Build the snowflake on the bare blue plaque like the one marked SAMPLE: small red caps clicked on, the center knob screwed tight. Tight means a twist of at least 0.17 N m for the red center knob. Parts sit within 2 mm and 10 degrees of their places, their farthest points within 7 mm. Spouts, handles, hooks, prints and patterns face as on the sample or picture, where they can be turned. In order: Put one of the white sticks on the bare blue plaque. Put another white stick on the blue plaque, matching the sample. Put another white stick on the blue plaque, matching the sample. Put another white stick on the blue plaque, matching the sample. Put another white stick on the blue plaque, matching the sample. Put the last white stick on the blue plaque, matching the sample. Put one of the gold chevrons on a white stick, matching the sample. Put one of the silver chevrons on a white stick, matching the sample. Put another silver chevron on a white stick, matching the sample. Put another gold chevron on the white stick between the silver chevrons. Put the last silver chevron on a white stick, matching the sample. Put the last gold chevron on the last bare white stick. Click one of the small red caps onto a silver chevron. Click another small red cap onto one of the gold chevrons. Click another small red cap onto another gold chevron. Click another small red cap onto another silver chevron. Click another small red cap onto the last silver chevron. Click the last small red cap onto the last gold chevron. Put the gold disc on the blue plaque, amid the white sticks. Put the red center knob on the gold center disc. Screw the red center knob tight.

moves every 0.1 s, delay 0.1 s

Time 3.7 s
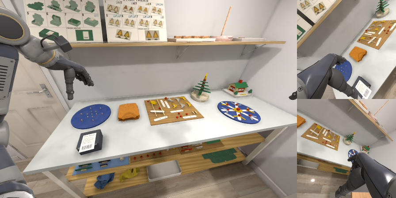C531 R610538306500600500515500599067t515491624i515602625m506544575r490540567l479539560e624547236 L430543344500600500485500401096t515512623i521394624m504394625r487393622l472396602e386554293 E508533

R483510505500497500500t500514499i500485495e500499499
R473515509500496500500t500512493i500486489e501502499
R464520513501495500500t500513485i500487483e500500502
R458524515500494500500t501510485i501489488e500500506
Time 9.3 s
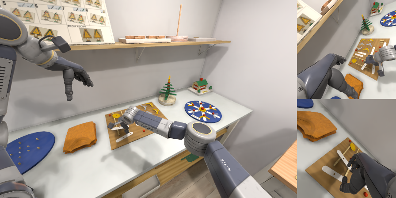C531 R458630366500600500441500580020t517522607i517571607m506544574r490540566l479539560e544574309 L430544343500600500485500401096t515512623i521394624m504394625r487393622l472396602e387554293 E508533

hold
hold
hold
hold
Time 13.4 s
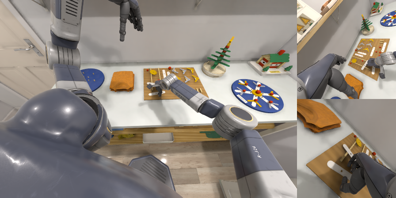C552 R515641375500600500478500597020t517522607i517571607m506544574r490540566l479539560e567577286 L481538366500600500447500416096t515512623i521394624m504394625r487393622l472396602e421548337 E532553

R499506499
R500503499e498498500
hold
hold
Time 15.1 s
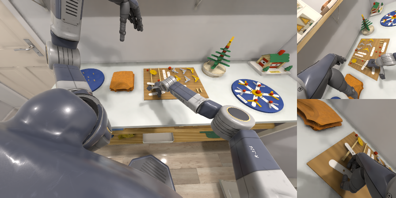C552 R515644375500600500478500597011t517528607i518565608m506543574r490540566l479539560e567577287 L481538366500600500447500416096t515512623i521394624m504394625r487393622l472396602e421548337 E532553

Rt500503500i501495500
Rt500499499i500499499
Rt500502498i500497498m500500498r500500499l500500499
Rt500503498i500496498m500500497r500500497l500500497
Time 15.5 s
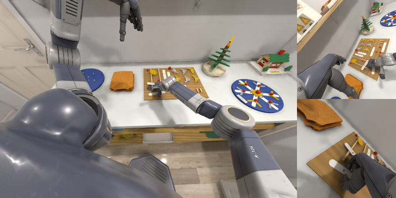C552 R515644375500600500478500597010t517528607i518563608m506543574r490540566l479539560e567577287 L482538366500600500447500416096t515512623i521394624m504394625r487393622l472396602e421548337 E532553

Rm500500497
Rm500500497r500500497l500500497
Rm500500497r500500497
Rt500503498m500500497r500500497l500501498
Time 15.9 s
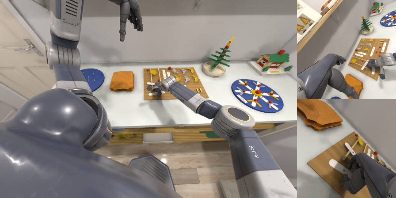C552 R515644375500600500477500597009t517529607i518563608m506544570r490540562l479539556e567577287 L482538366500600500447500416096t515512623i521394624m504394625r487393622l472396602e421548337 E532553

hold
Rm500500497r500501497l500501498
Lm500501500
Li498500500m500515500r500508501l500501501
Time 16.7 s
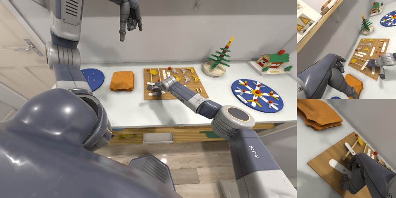C552 R515644375500600500477500597010t517529607i518563608m506545564r490542558l478542553e567577287 L481538366500600500447500416073t515512623i516396624m505452591r489456593l477450598e421548337 E532553

Ll502512465
Lm501501495l500500484
hold
Lt500492501i500508501m500500499l500499497
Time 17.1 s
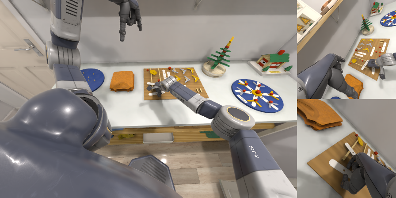C552 R515644375500600500477500597010t517529607i518563608m506545564r490542558l478542553e567577287 L481538366500600500447500416072t515512623i515394624m507456575r490460567l478462561e421548337 E532553

R501498499 Lt500488501i500511501
R501494499 Lt500487501i500513501
R501489499 Lt500489497i500514491
R501484497 Lt500489490i500513485
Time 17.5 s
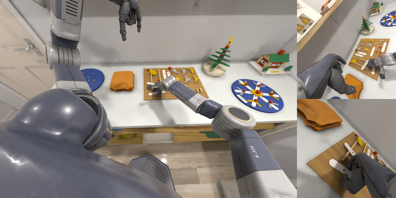C552 R515642375500600500477500597009t518529606i518564608m506545564r490542558l478542553e567576287 L481538366500600500447500416048t515497624i515412624m506456574r490460566l478461560e421548337 E532553

R504479493 Lt501487483i501511484
R509475486500499501500 Li501509491
R514472478500498501500 Lt500490492i500503497
R519468472500497500500e536486488 L503501498t499497497i500504499
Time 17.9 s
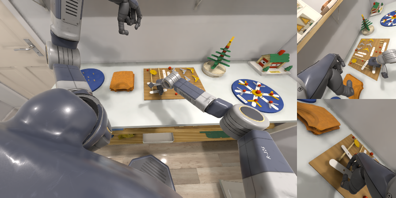C552 R519632370499600500476500597009t518529606i518564608m506545564r490542558l478542553e577573284 L482538366500600500446500416027t516483608i516425608m506456574r490460566l478461560e421548337 E532553

R522466468500497500500e538483484 L507505498500499500500t500497499i500503500e499499498
R523466466500497500500e537485482 L514513499500497500500t500499499i500503499r500500499e495499497
R522467465499497500500e534486480 L522522499500496500500t501491498i501508497m500500498r500500497l501500498e495496496
R522467466499497500500e531486479 L530529500500495500500t500499500i500502500m499500500r500500499l501500500e499497499
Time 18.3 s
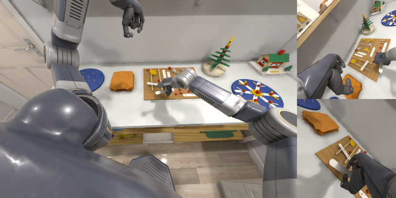C552 R528617356500600501472499596009t518529606i518564608m506545564r490542558l478542553e593566276 L487544366500600499449499414020t516478606i517430606m506456574r490460565l479461559e420547336 E532553

R522467467499496500500e529486477 L535534500501494500500t501494499i501507499m500500498r500500499l500500498e507500504
R522467467499496500500e527486476 L538537500501493500500t500502501i499496502m500500501r500500502l500500501e511500507
R522467467499497500500e525486475 L538537500500493500500r500500501e515500509
R522467467499497500500e523487474 L537536500500494499500e522505512
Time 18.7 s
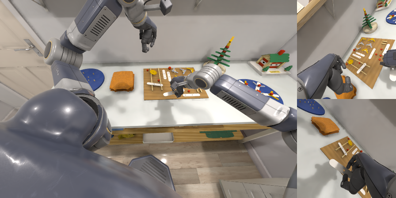C552 R537603342500600501467499595009t518529606i518564608m506545564r490542558l478542553e605560266 L503560367499600500458499409018t517476606i517430608m506456574r490460566l479461559e424546338 E532553

R522467467499497500500e521488472 L537536500500494499500e526510514
R522466467500497500500e520488471 L537536500501493500500e529509514
R522466467500497500500e518489470 L537536500501493500500e531508513
R522467467499496501500e516491470 L537536500500494500500e534511512
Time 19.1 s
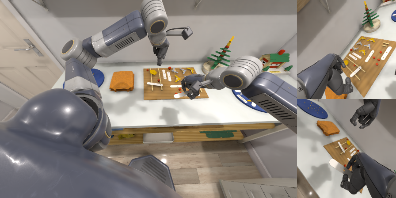C552 R547589329500600501464499593009t518529606i518564608m506545564r490542558l478542553e614555253 L519576368500600500468500405020t516478606i517428608m506456574r490460566l479461560e436550344 E532553

R522467467499496501500e514491470 L536535501500494500500e535511510
R521467467499497500500 L536536501501493500500e536511508
R521466467499497500500e510492471 L536536500501493499500
R522465467500497500500e509492470 L536535500501494499500
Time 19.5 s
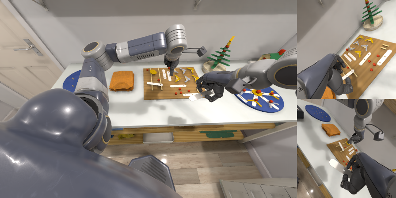C552 R556574315500600500459500591009t518529606i518564608m506545564r490542558l478542553e619550239 L535591369500600500477500403020t516478606i517428608m506456574r490460566l479461560e451554348 E532553

R522464466500497500500e508493470 L536535501501494500500e540519502
R521467467499496501500e505495474 L536537501500493500500e541526499
R519470470499496501500 L536537501500493500500e542525495
R515476477 L536536501500494500500e540518493
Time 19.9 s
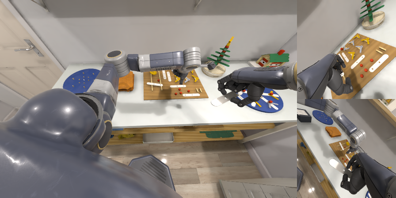C552 R565562301500600500455499589009t518529606i518564608m506545564r490542558l478542553e622549227 L551608370499600500487499401020t516478606i517428608m506456574r490460566l479461560e469564347 E532553

R509483485500499500500t500502499i501494497 L535536501501494499500
R504490491 L535536502501493499500
L537537501500493500500
R500499499499499500500 L535536501500494500500
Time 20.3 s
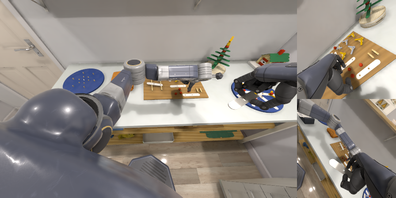C552 R568556297500600501454499589010t518529607i518563608m506545564r490542558l478542553e622548223 L567624370499600499497499400020t516478606i517428608m506456574r490460566l479461560e487570342 E532553

L531532501501494499500
R498499499500500500500 L524524501501495499500
L516515500500497499500
R498499500 L507507500
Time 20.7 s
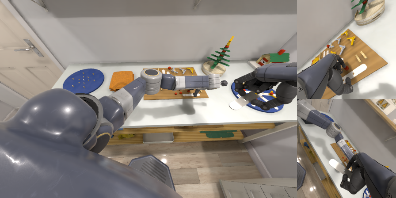C552 R568556297499600500453500589010t518529607i518563608m506545564r490542558l478542553e622548224 L578635371499600500504500400020t516478606i517428608m506456574r490460566l479461560e501575333 E532553

L501502500
L499500500
hold
hold
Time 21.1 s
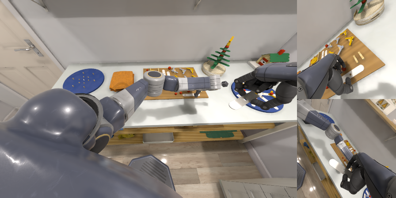C552 R568556297500600500454500589010t518529607i518563608m506545564r490542558l478542553e622548224 L579636371500600500504500400020t516478606i517428608m506456574r490460566l479461560e502575332 E532553

hold
R498500499
R497500500 L497498499e501496501
R497500500
hold
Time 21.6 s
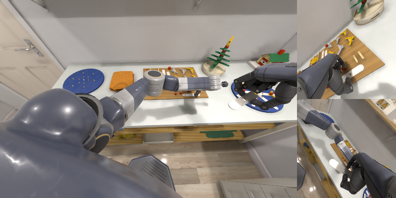C552 R568557297499600500454500589010t518529607i518563608m506545564r490542558l478542553e622548224 L579636371500600500504500400020t516478606i517428608m506456574r490460566l479461560e502574332 E532553

hold
hold
L498502500
L498506501
L499510501501499500500
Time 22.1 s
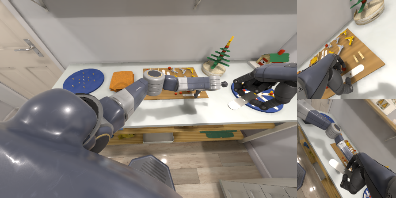C552 R568557297499600500454500589010t518529607i518563608m506545564r490542558l478542553e622548224 L579638371500600500504500400020t516478606i517428608m506456574r490460566l479461560e502575332 E532553

L499513500
L498513500500500500500
L499510500
L499506500
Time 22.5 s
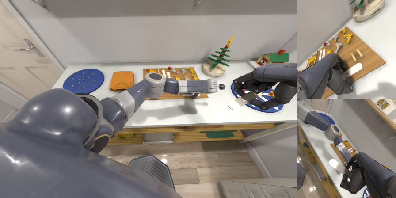C552 R568557297499600500454500589010t518529607i518563608m506545564r490542558l478542553e622548224 L579643371500600500504500400020t516478606i517428608m506456574r490460566l479461560e503577330 E532553

L498503499
hold
hold
Rt499503498i501495498 Lt501495500i501505500
hold
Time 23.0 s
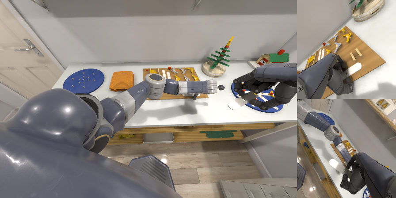C552 R568557297499600500454500589010t518529607i518563608m506545564r490542558l478542553e622548224 L579644372500600501504501400019t517477607i517429607m506456574r490460566l479461560e503578330 E532553

hold
Li500505500
hold
Lt500498500i500505500
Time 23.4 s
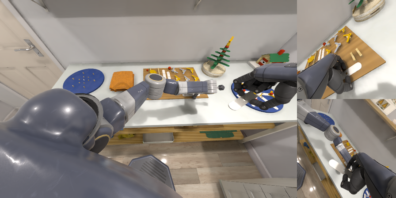C552 R568557297499600500454500589010t517529607i518563608m506545564r490542558l478542553e622548224 L579644371500600500504500400012t517473606i517435607m506456574r490460566l479461560e503578330 E532553

Lt500497500i500505500
Lt500497500
Lt500499500i500500501
Lt500499499i500502499m500500499r500500499l500500499
Lt501497498i501504498m500500497r500500497l500500497
Ll501500497
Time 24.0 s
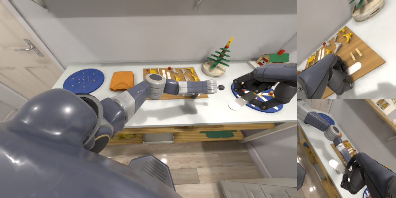C552 R568557297499600500454500589010t517529607i518563608m506545564r490542558l478542553e622548224 L579644371500600500504500400010t517471607i518437608m506456573r490460565l479461558e503578330 E532553

Lt501496498m500500497r500500497
Lt500497498i501505498m500500497r500500497l501499498
Lm500500497r500500497l500500498
Lm500500497r500500497l500500498
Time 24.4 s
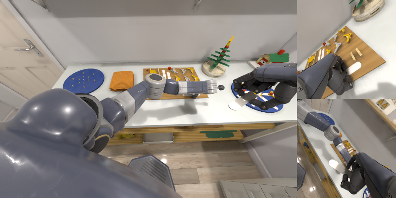C552 R568557297499600500454500589010t517529607i518563608m506545564r490542558l478542553e622548224 L579644371500600500504500400009t518471607i518437608m506456569r490460561l479460555e503578331 E532553

Lm500500497r500499498l500500498
L499500499
L499498499m500499498r499499499l500499498
L499495499
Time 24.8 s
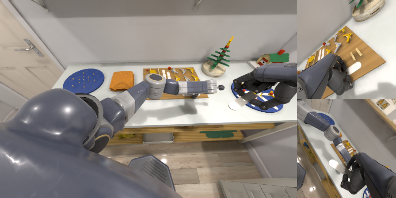C552 R568557297499600500454500589010t517529607i518563608m506545564r490542558l478542553e622548224 L579643371500600500504500400009t518471607i518437608m506456566r490459559l479460553e503577330 E532553

L498490500r500499499l500499499
L495486501
L490484502
L480484503500501500500
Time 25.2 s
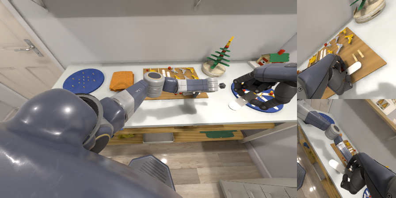C552 R568557297499600500454500589010t517529607i518563608m506545564r490542558l478542553e622548224 L577638372500600500504500400010t518471607i518437608m506455565r490458558l478459552e500576333 E532553

L468487506500502500500e466496521
L457489510500503500500e456495524
L450490511500503500500
L446491512499503500500
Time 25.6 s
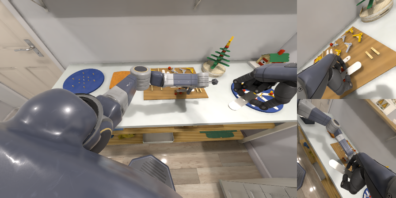C552 R568557297499600500454500589010t517529607i518563608m506545564r490542558l478542553e622548224 L561633376500600501501501400010t518471607i518437608m506455565r490458558l478459552e482574343 E532553

L445491511499503500500
L445491511500503500500e445497508
L446491511500503500500e445496503
L446491512500503500500e448495499
